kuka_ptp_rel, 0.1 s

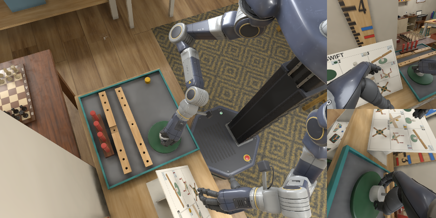R joints 41 49 -104 107 8 -62 15, 478 -41 49, 42 -28 -87, 56 83 0, 39, tips 15 19 124, 23 73 125, 6 72 125, -10 43 56, -22 42 51. L joints 73 30 -49 125 57 -98 22, 419 221 209, 0 -47 -88, -100 0 0, 96, tips 15 12 123, 21 -106 124, 4 -106 125, -13 -107 122, -28 -104 102. Torso joints 592. Base. Camera 634 192 985, -19 -34 -92, -91 40 4

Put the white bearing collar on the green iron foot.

R: PTP_REL {A1 -0.10, A2 0.05, A3 0.11, A4 0.03, A5 0.08, A6 -0.09, A7 -0.01}
R: GRIP(25.2)
R: SET_thumb({thumb_x -2.2, thumb_y -21.6, thumb_z 5.5})
R: SET_index({index_x 0.7, index_y 12.6, index_z 2.4})
R: SET_middle({middle_x 0.7, middle_y 10.5, middle_z 2.8})
